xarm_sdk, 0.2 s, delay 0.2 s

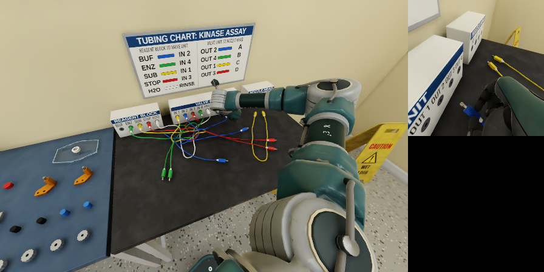R 505 -542 34, 44 -12 -89, -37 -93 -6, 2, tips 18 33 107, 19 57 107, 7 44 69, -10 41 61, -21 40 55. Base. Head -41 46. Camera 115 -57 526, 53 -45 -72, -65 -76 0
arm.set_servo_cartesian([505.1, -541.9, 34.5, -176.0, -27.0, -23.6])
arm.set_gripper_position(20)
arm.move_thumb(17.9, 32.9, 107.2)
arm.move_index(19.0, 56.6, 107.1)
arm.move_middle(6.5, 43.8, 68.7)
arm.move_ring(-9.8, 41.3, 61.0)
arm.move_little(-21.2, 40.3, 55.4)
base.move(0.0, 0.0, 0.0)
head.move(-40.5, 46.1)

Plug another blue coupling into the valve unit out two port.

arm.set_servo_cartesian([522.9, -547.9, 29.6, -175.5, -27.0, -24.0])
arm.set_gripper_position(0)
arm.move_thumb(18.9, 46.1, 100.0)
arm.move_index(20.6, 46.1, 101.6)
arm.move_middle(6.5, 44.0, 67.1)
arm.move_ring(-9.8, 41.7, 59.6)
arm.move_little(-21.3, 40.4, 54.0)
base.move(-0.1, 0.0, 0.0)
